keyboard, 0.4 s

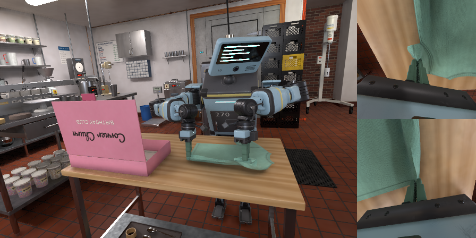R 21 397 896, -5 99 -14, -34 -15 -93, 4. L 252 370 761, -3 99 -12, 69 11 72, 4. Base. Camera 436, -2 24 97, 100 7 0

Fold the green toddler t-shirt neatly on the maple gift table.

R> d3 r8 w7 k4 j1 x3 L> d8 r17 w22 k4 q9 j2 x3
